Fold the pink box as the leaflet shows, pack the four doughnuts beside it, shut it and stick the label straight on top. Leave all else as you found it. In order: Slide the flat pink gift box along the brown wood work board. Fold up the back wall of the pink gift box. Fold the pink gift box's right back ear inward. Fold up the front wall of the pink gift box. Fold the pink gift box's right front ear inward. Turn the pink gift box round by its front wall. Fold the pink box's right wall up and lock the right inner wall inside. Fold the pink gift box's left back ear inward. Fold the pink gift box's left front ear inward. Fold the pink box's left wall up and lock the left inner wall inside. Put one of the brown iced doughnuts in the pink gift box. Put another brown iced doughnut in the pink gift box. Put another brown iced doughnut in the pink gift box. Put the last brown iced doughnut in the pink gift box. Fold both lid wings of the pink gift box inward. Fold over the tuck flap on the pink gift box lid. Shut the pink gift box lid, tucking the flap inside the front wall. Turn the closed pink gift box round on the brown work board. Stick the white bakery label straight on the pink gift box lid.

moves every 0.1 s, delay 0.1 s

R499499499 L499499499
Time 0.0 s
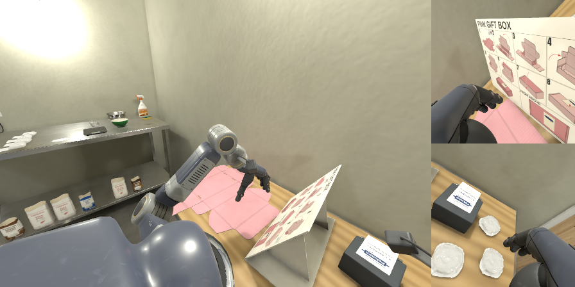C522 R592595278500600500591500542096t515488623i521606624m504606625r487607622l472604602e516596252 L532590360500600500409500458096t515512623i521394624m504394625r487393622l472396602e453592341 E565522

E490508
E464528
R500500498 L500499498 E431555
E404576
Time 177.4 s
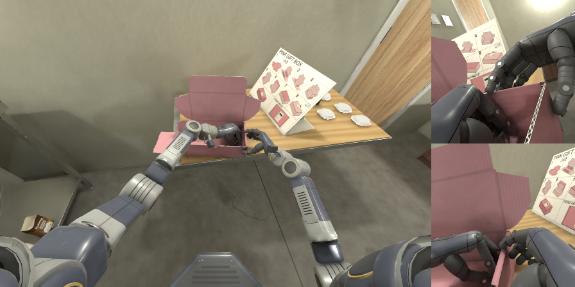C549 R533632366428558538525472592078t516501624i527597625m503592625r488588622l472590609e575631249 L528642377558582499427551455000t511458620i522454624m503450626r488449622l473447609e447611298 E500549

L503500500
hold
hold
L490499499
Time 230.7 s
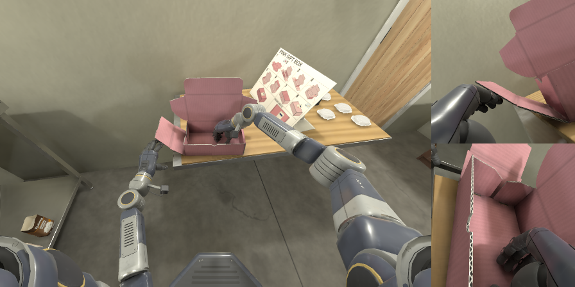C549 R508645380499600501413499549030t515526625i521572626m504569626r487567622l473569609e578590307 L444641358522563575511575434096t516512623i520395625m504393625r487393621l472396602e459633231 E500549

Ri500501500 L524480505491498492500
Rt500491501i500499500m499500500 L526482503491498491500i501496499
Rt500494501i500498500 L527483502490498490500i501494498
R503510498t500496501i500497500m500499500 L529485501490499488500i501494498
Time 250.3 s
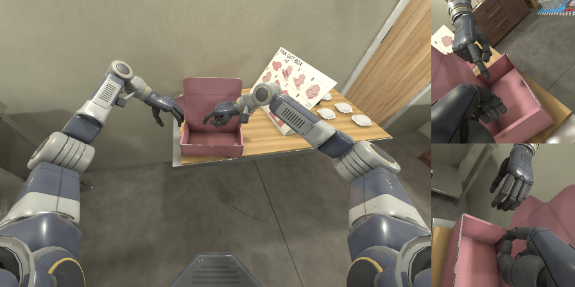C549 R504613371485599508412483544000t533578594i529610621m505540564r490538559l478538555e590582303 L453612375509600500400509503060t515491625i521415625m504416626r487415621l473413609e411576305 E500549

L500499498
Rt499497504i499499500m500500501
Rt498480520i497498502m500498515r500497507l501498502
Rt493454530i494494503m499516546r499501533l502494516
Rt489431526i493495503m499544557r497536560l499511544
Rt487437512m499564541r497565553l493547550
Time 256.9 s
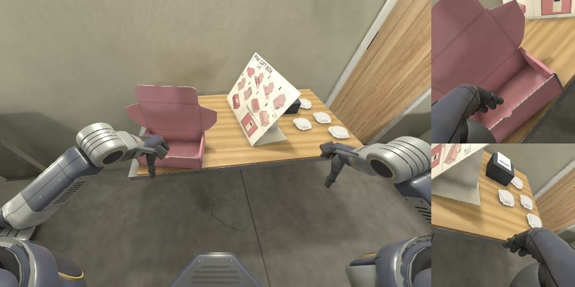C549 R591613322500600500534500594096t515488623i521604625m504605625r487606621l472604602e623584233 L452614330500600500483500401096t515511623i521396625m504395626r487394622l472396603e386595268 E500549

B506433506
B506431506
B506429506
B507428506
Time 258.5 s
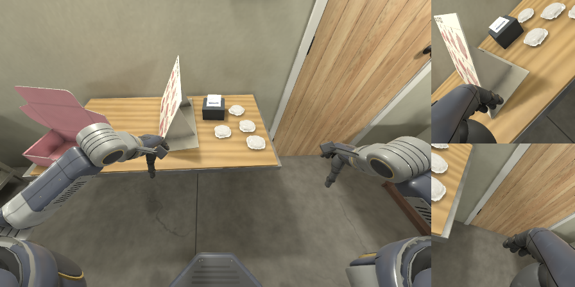C549 R591613322500600500534500594096t515488623i521604625m504605625r487606621l472604602e622584232 L452613330500600500483500401096t515511623i521396625m504395626r487394622l472396603e385595268 E500549

B504448504
B504452504
B504456504
B504460504
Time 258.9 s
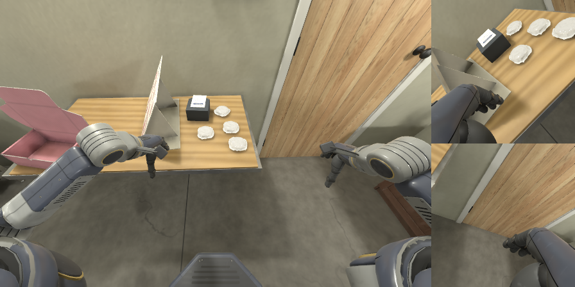C549 R591613321500600500534500594096t515488623i521604625m504605625r487606621l472604602e622584232 L452613330500600500483500401096t515511623i521396625m504395626r487394622l472396603e385595267 E500549

B503465503
B502469502
B502474502
B502479502
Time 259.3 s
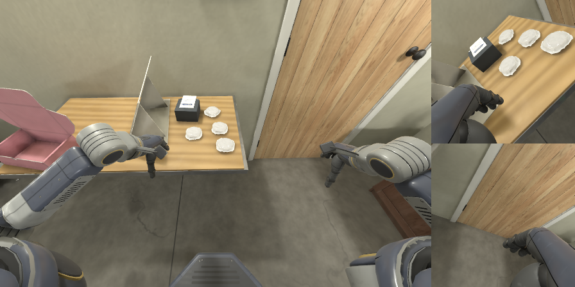C549 R591613321500600500534500594096t515488623i521604625m504605625r487606621l472604602e622584232 L452614330500600500483500401096t515511623i521396625m504395626r487394622l472396603e385595267 E500549

B501484501
B501489501
B501494501
B504498501
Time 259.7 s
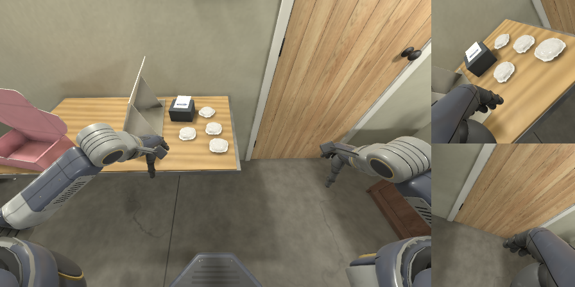C549 R591613321500600500534500594096t515488623i521604625m504605625r487606621l472604602e622584232 L452613330500600500483500401096t515511623i521396625m504395626r487394622l472396603e385595267 E500549

B513500501
B527501502
B540501503
B548501504
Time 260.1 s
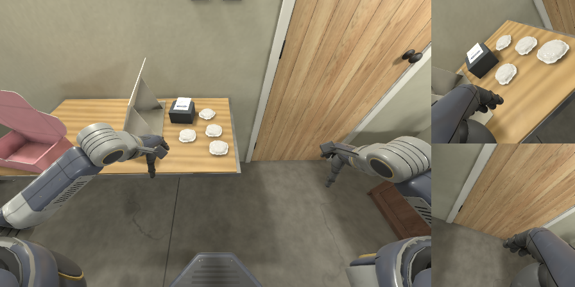C548 R591613322500600501534499594096t515488623i521604625m504605625r487606621l472604602e623585235 L452613331500600501483501401096t515511623i521396625m504395626r487394622l472396603e386595270 E500549

B550500504
B546500504
B536501503
B523501502
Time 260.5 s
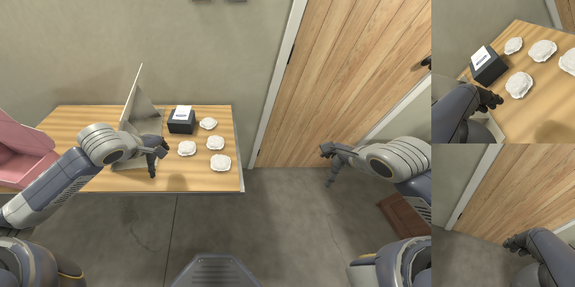C549 R591613321500600500534500594096t515488623i521604625m504605625r487606621l472604602e623584231 L452614330500600499483499401096t515511623i521396625m504395626r487394622l472396603e386595266 E500549

B510500501
hold
hold
hold
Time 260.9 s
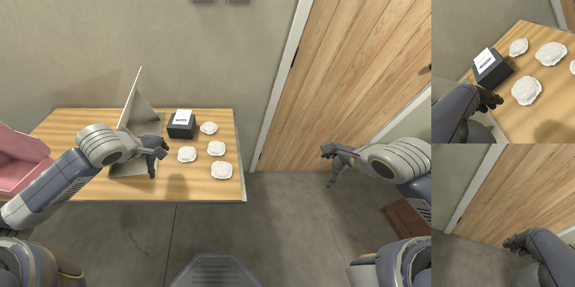C549 R591613321500600500534500594096t515488623i521604625m504605625r487606621l472604602e623584231 L452613329500600500483500401096t515511623i521396625m504395626r487394622l472396603e386595267 E500549

hold
hold
hold
hold
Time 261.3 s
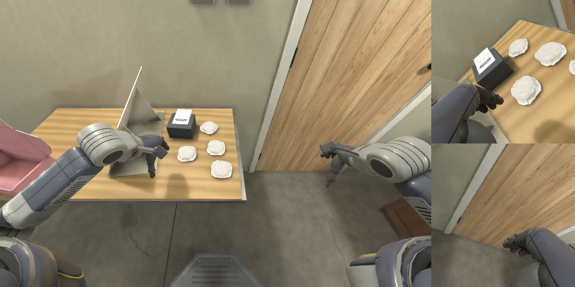C549 R591613322500600500534500594096t515488623i521604625m504605625r487606621l472604602e623584232 L452614330500600500483500401096t515511623i521396625m504395626r487394622l472396603e386595267 E500549

hold
R492500501500492500500 L506500511
R483500503500485500500 L513501524500501499500
R475501505499482501500 L520501535500502499500
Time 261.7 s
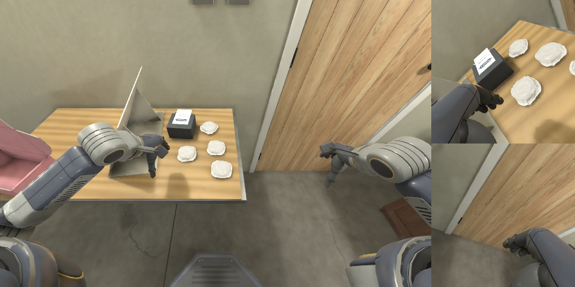C549 R590613322500600500529500596096t515488623i521604625m504605625r487606621l472604602e623584233 L453614332500600500483500401096t515511623i521396625m504395626r487394622l472396603e386595270 E500549

R470501506499482501500 L523501541500502499500e517491537
R468501506500482501500 L525501544e520489538
R468500505500482501500 L525500545501501499500e523490536
R468500505500482501500 L525500544501501498500e525490533
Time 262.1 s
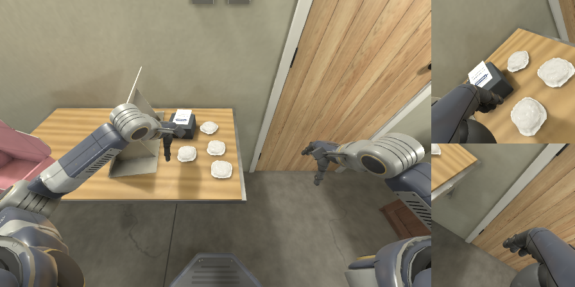C549 R577614324499600499503501600096t515488623i521604625m504605625r487606621l472604602e623585238 L462614349501600499481499402096t515511623i521396625m504395626r487394622l472396603e394591285 E500549

R468500505500482501500 L525501544501501498500e527490531
R468501505500482501500 L525501545501502499500e529490529
R468501506500482501500 L525501545501502499500e531489528
R468500506499482501500 L525500544e533488526
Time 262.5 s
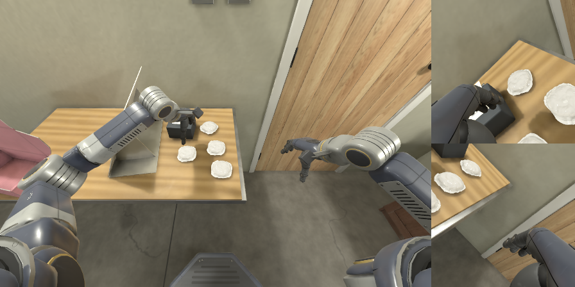C549 R564614327498600498475501597096t515488623i521604625m504605625r487606621l472604602e623584248 L474615369503600499478499402096t515511623i521396625m504395626r487394622l472396603e405587299 E500549

R468500506500483501500 L525500544501501499500e536488524
R468500505500483501500 L525501544501501498500e539487522
R467501505500482501500 L524503544501501498500
R467500506500482501500 L522509542501501499500
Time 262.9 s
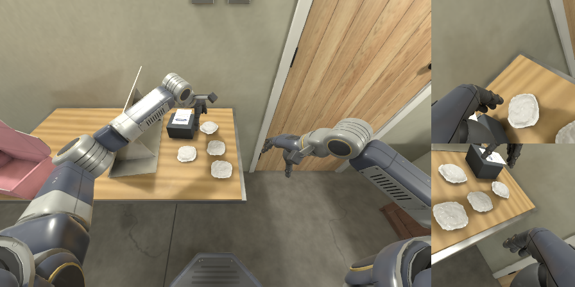C549 R550615330498600497451502587096t515488623i521604625m504605625r487606621l472604602e621583260 L485616388505600498476499403096t515511623i521396625m504395626r487394622l472396603e421581309 E500549

R468501506500482500500 L520516537501501499500
R468500505500482500500e488496531 L512521522501501499500
R468500505500482501500e487496530 L503522507501501499500
R467500505500483501500 L498515500501501499500
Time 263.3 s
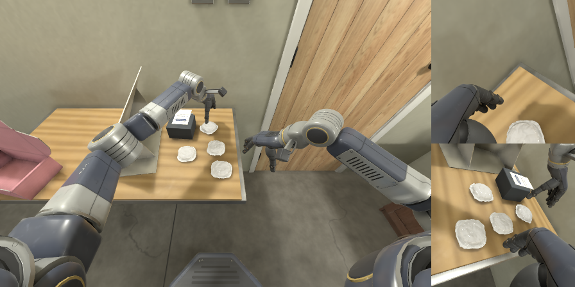C549 R535615332499600496429502570096t515488623i521604625m504605625r487606621l472604602e616583273 L494622403506600497474499403096t515511623i521396625m504395626r487394622l472396603e438578314 E500549

R467500505500483501500
R467501506500482501500
R468502506500482501500
R468503506499482501500
